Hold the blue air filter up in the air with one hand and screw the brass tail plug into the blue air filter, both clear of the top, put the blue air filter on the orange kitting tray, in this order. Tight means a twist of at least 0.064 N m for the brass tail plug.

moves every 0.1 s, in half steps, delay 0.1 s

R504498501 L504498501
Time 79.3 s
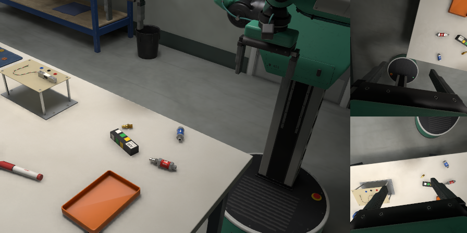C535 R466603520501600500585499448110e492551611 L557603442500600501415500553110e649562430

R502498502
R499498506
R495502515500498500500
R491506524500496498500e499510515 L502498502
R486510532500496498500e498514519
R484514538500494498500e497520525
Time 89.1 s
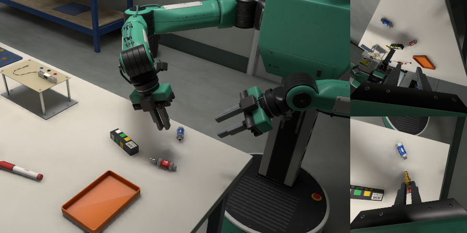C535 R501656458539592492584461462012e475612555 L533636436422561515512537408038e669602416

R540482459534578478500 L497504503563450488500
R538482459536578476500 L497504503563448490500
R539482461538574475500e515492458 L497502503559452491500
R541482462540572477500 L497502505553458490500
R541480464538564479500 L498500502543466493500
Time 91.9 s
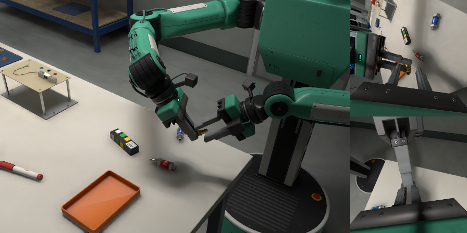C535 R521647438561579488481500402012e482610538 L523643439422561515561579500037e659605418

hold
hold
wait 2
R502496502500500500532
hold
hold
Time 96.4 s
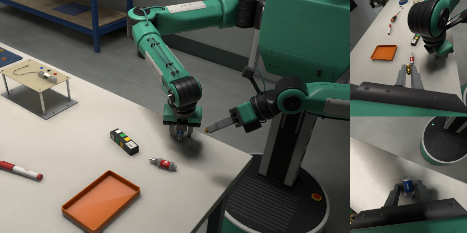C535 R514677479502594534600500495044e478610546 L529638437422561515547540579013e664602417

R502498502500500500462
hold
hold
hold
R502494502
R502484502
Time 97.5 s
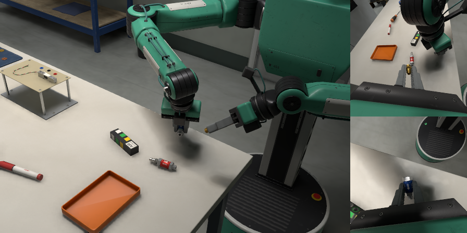C535 R514671477507594532599497486020e478607546 L529638437422561515547540579013e664602417

R503476446497574476500e501510496
R501476440502578473500
R501474440508578470500
R501476440513576466500 L502498502
R501476440519572463500 L500500502
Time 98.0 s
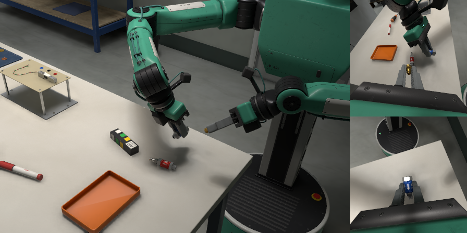C535 R513662460547587513560479423020e478610546 L529638437422561515547540579013e664602417

R501472440522570460500e510522479 L497504503
R501472440526566458500e511516483 L491508504
R505472446526556460500e512516481 L485512505
R509474459522540469500e512520479 L481514506
R512476471516528478500e509514484 L483512506
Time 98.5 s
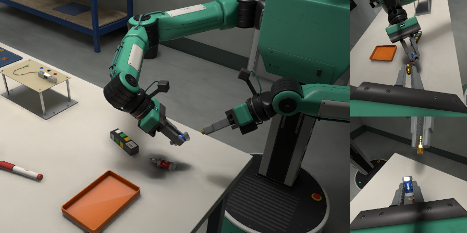C535 R513656444577563490495490401020e480615542 L526641438422561515547540579013e662603417

R513482483509516486500 L489508505
R511488494503506493500 L495504503
hold
R504496501500500500500
hold
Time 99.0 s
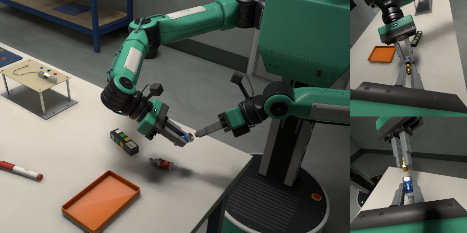C535 R515652439583554484481500402020e481617541 L523643439422561515547540579013e658604418

hold
L498500502
L497502503500500502500
L495504503
L494504501500500502500
L497500503500500502500
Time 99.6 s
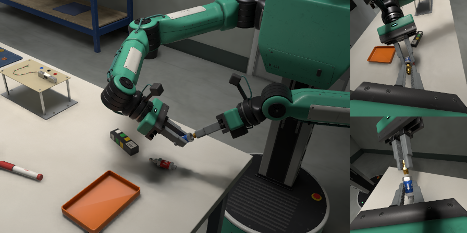C535 R515652439583554484481500402020e481617541 L522644439422560515546540579013e657605418

L500498502
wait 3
L500498502
L500500502
L498502502
L498500502
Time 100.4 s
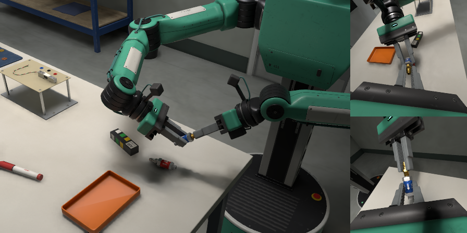C535 R515652439583554484481500402020e481617541 L521645439421559516546540579013e657605418

L498500502
hold
hold
L502498502465526508500
L502498502429552513500
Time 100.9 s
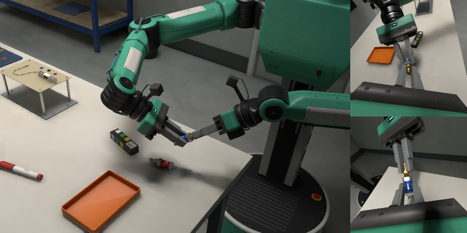C535 R515652439583554484481500402020e481617541 L520645439421559516546540579013e656606418

L502498502418560516500
L500498502416562516500
L500498502418562516500
L502498502418562516500
L502498502416562516500
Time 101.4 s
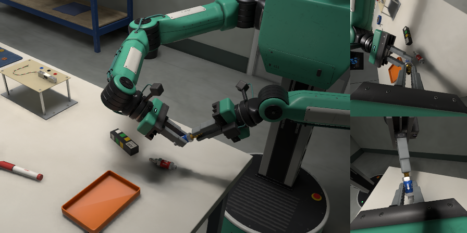C535 R515652439583554484481500402020e481617541 L520645439421560516561579509013e656606418

L502498502418562516500e498500500
L502498502418562516500
L500498502418562518500
L500498502418562518500
L502498502416564516500
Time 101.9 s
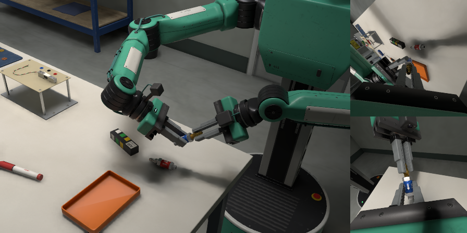C535 R515652439582554484481500402020e481617541 L520645439421559515522550416013e656606418

L502498502416564516500e498498500
L502500502416562516500
L502498502416562516500
L502500502416562516500
L502500502418562516500
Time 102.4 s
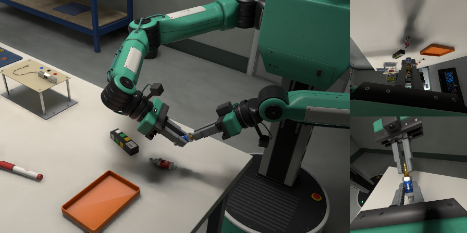C535 R515652439582554484481500402020e481617541 L520645439421559515468481407013e656605418

L502498502417562514500
L502498502417562514500
L500498502416562516500
L500500502416562516500
L502498502416562516500
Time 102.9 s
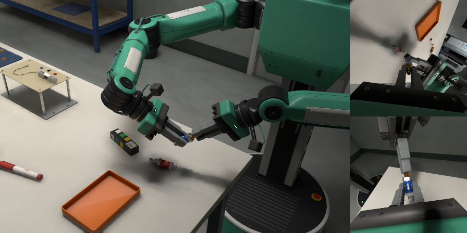C535 R515652439583554484481500402020e481617541 L520645439421559516439424479013e656606418

L502498502416562516500
L502498502418562516500
L500498502418562516500e496500501
L500498502421558515500
L500498502451536509500
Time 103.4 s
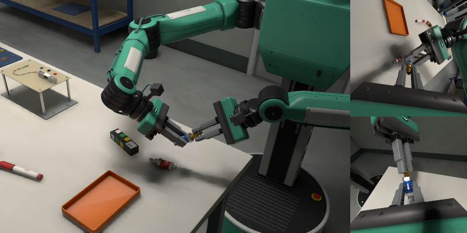C535 R515652439582554484481500402020e481617541 L520645439421559516472442577013e656605418

L502498502484512503500
hold
hold
L502498502500500500511
hold
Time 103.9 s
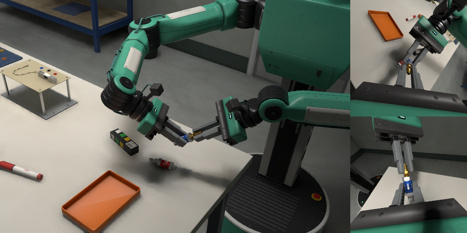C535 R515652439583554484481500402020e481617541 L520645439421559516488460591013e656605418

hold
hold
L502498502504496499500
L502498502534474495500
L502498502567450489500
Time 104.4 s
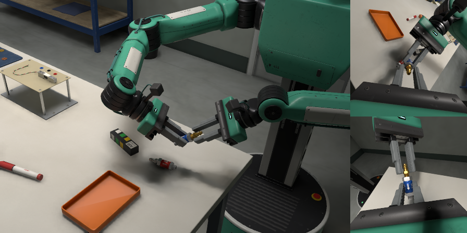C535 R515652439583554484481500402020e481617541 L520645439421559515484455588024e656605418

L502498502581440486500e498504500
L502498502582438484500
L502498502582438484500
L502498502583438486500
L502498502583438486500e498502500
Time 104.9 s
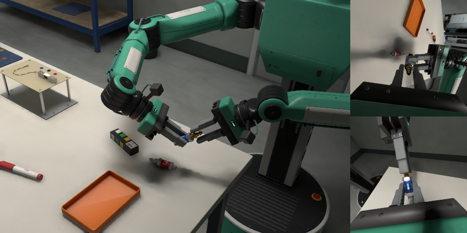C535 R515652439583554484481500402020e481617541 L520646439421560515442420513024e656605418

L502496502583438486500
L502496502585438486500
L505498503584438484500
L504498501582438484500e498502500
L502498502581438486500
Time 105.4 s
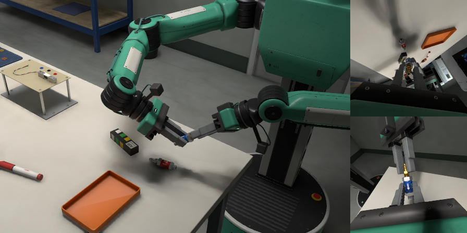C535 R515652439583554484481500402020e481617541 L520645439421560516452457424024e656606418

L502498502581438486500
L502498502582438484500e496500501
L502498502582438484500
L502496502583438486500
L502498502585438486500
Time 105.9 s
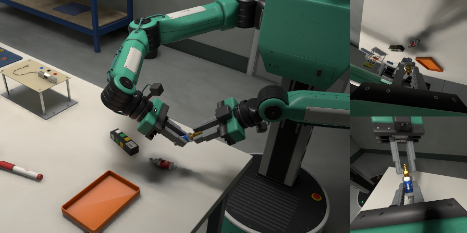C535 R515652439583554484481500402020e481617541 L520645439421560516500526403024e656605418

L502498502583438486500
L502498502581438484500e498496500
L502498502582438484500
L502496502584438484500
L504498501582438484500
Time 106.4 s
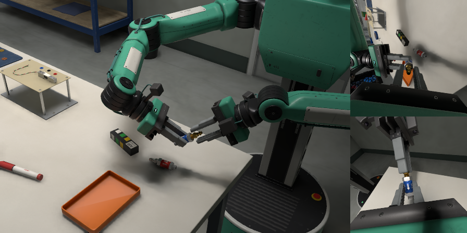C535 R515652439583554484481500402020e481617541 L520645439421559516555580476024e656606418

L502498502583436486500
L503498503583438486500e498502500
L502498502582438484500
L502496502577442485500
L502498502549464491500
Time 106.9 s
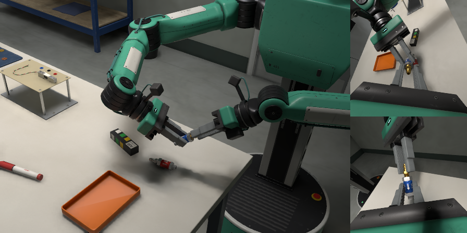C535 R515652439583554484481500402020e481617541 L520645439421560515552552567024e656606418

hold
hold
hold
L503498503500500500476
hold
L502496502
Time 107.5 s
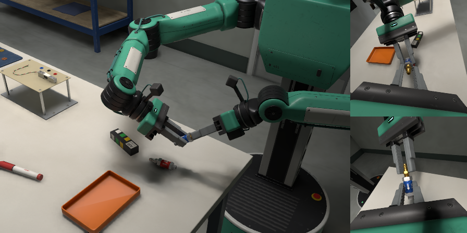C535 R515652439583554484481500402020e481617541 L520645439421559516546540579015e656606418

hold
L502498502480514504500
L502498502447540511500
L502498502423556515500
L502498502418560516500
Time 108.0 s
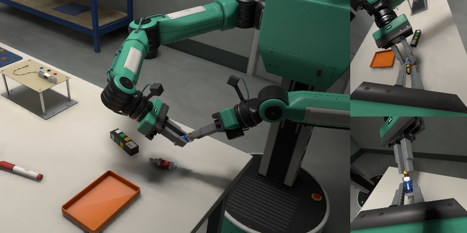C535 R515652439583554484481500402020e481617541 L520645439421559516555556563013e656606418

L502498502416562516500e498498500
L502498502416562516500
L502496502416562516500
L502498502418562516500
L502498502418562516500
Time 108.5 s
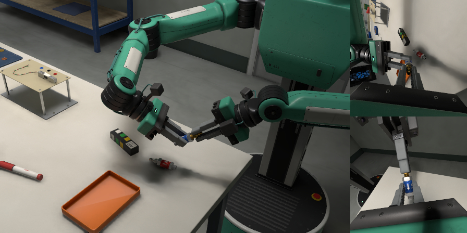C535 R515652439583554484481500402020e481617541 L520645439421560515554579470013e656606418

L502498502416564516500
L502498502418562516500
L502498502418562516500e498500500
L502498502416562516500
R502496502500500498500 L502496502418562516500
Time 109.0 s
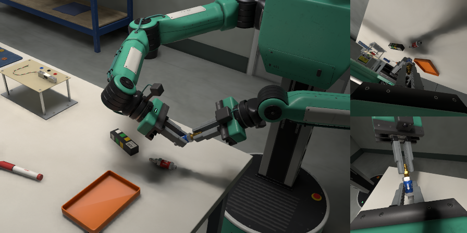C535 R515652439583554484481500402020e481617541 L520645439421560516503529404013e656605418

L502498502418562516500
L502498502418562516500
L504498501418562516500
L504498501418564516500
L502498502416564516500e498500500
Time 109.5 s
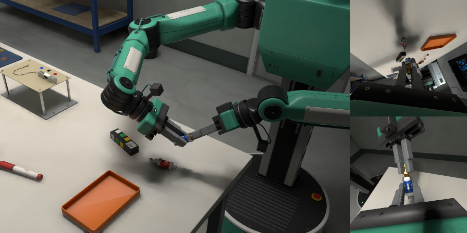C535 R515652439583554484481500402020e481617541 L520645439421560515450452428013e656606418

L502498502416562516500
L502498502418562516500
L502498502416562516500
L502498502418562516500
L502498502418562516500
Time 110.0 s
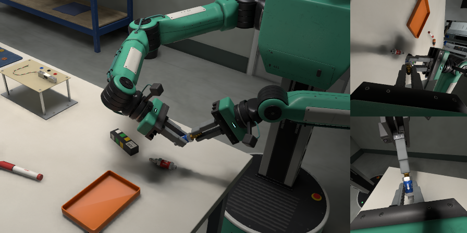C535 R515652439583554484481500402020e481617541 L520645439421559516443420519013e656605418

L502498502418562516500
L502498502416562516500e498498500
L502498502435548512500
L502496502469522507500
hold
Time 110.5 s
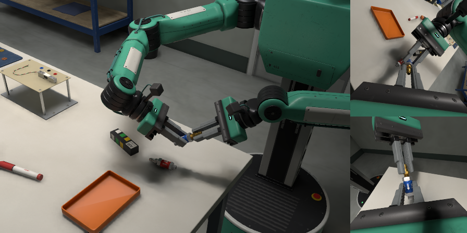C535 R515652439583554484481500402020e481617541 L520645439421559516485457589013e655605418

hold
L502498502500500500511
R502498502
hold
hold
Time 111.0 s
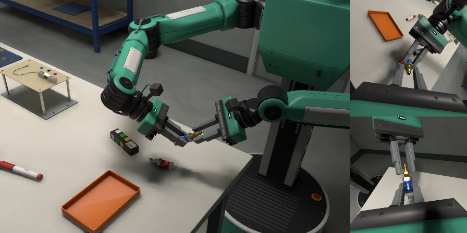C535 R515652439583553484481500402020e481618541 L520645439421559516488460591024e655605418

L504498501506496499500
L504498501536474494500
L502498502567450489500
L502498502581440486500
L502498502582438484500e496500501
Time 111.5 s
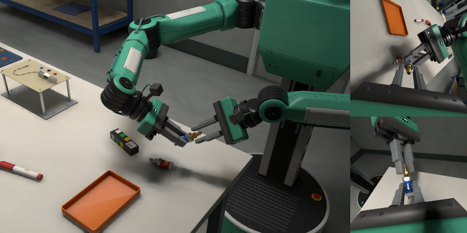C535 R515652439583553484481500402020e481618541 L520645439421559516464434566024e656606418

L502498502582438484500
L502496502581438486500
L502498502583438486500
L502498502585438486500e498504500
L502498502582438484500
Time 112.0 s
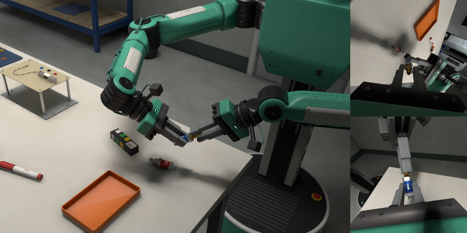C535 R515652439583553484481500402020e481617541 L520645439421559516439425473024e656606418

L502498502582438484500
L503498503583438486500
L502498502583438486500e498502500
L502496502583438486500
L502498502581438484500
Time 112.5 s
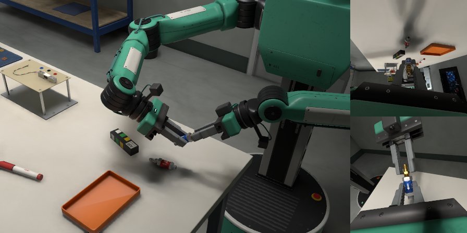C535 R515652439583553484481500402020e481617541 L520645439421559516471486405024e656605418

L504500501582438484500
L502498502583438486500
L502496502583438486500e498502500
L502496502583438486500
L502498502582438484500
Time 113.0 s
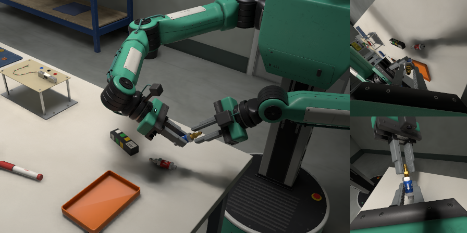C535 R515652439583553484481500402020e481617541 L520645439421559516530560426024e656606418

L502500502582438484500
L502498502583438486500e498502500
L502496502583438486500
L502496502582438484500
L503498503582438484500
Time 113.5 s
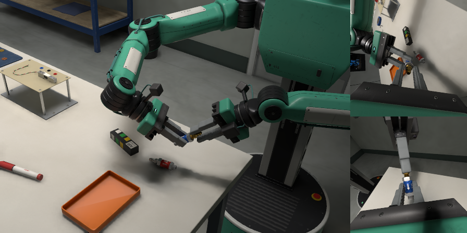C535 R515652439583553484481500402020e481618541 L520645439421559516561578516024e656606418

L502498502583438486500e498504500
L502498502577444487500
L502498502547464492500
L504498501516488497500
hold
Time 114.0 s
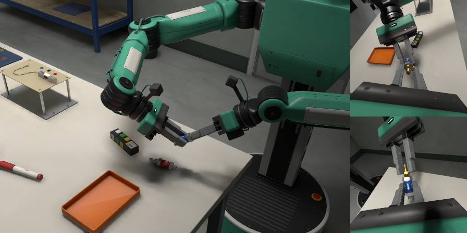C535 R515652439583553484481500402020e481618541 L520645439421559515546540579024e656606418

L502498502
L502498502498500500476
hold
hold
hold
L502498502494504501500
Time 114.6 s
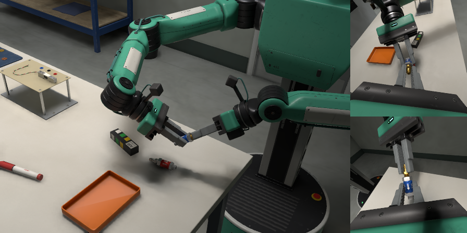C535 R515652439583553484481500402020e481618541 L520645439421559515546541579013e656606418

L502498502464528506500
L502498502433550513500
R502498502500500502500 L502498502419560516500
L502498502418562516500
L502498502418562516500e498494500
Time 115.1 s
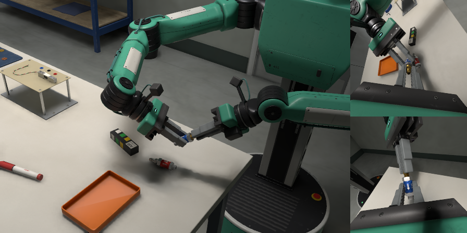C535 R515652439583554484481500402020e481618541 L520645439421559516560570537013e656606418

L502498502418562516500
L503498503415562514500
L502498502418560516500
L502498502418562516500
L502498502418562516500
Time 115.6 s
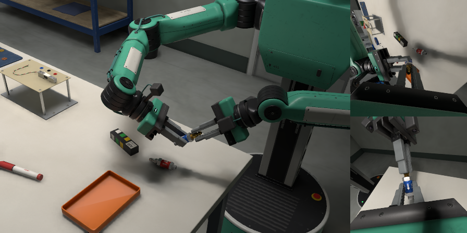C535 R515652439583554484481500402020e481617541 L520645439421559516546574451013e655606418

L502498502416562516500
L502498502418562516500
L502498502418562516500e498498500
L502498502418562516500
R502496502500500498500 L502498502416562516500
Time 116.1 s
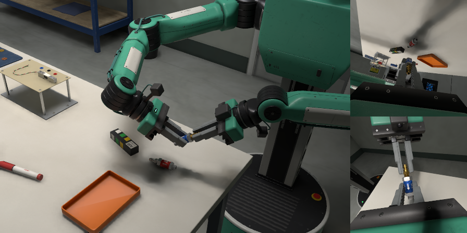C535 R515652439582554484481500402020e481617541 L520646439421560516491514401013e655605418

L502498502416562516500
L502498502416562516500
L502498502418562516500
L502498502418562516500
L502498502418562516500
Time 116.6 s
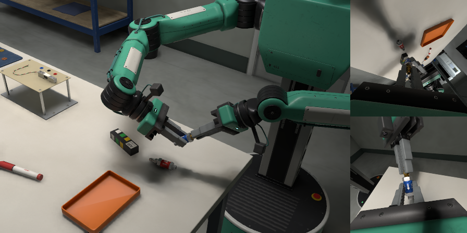C535 R515652439583554484481500402020e481617541 L520646439421559515442435451013e655606418

L502498502418562516500e498500500
L502498502418562516500
L502498502416564516500
L502498502418562516500
L502498502418562516500
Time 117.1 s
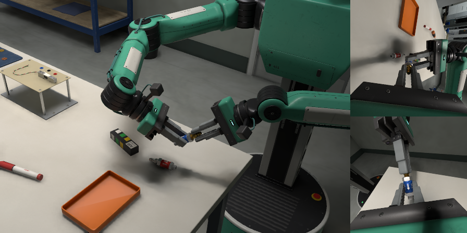C535 R515652439583554484480500402020e481617541 L520646439421559516453425547013e655605418

L502498502423558515500
L502498502451536511500
L502496502482512504500
hold
hold
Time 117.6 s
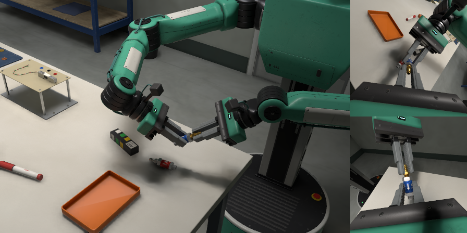C535 R515652439583554484481500402020e481617541 L520646439421559516488460591013e655606418

L502498502500500502511
hold
L502498502500500500500
Le496496501
L502498502506496499500
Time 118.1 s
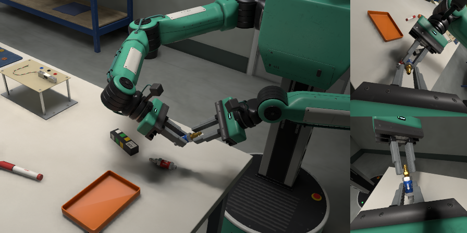C535 R515652439583554484481500402020e481618541 L520646439421559516488460591024e655606418

L502498502536474494500
L502498502567450487500
L504498501579440485500
L502498502581438486500
L502498502583438486500e498502500
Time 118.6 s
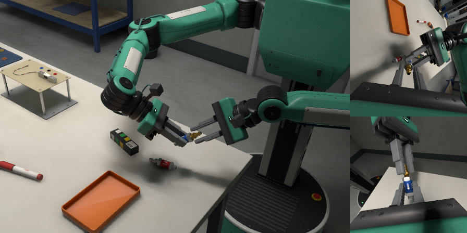C535 R515652439583554484481500402020e481617541 L520646439421560516459430558024e655605418

L502498502585438486500
L502498502584438484500
L502498502582438484500
L502498502583436486500
L503498503583438486500e498502500
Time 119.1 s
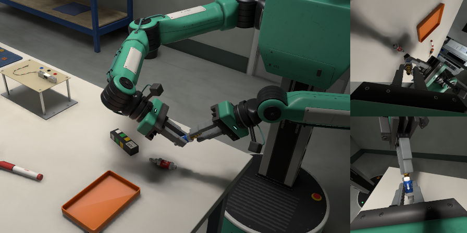C535 R515652439583554484481500402020e481617541 L520646439421560516439429463024e655606418

L503498503585438486500
L502496502582438484500
L504498501582438484500
L502498502583438486500e498502500
L502498502583438486500
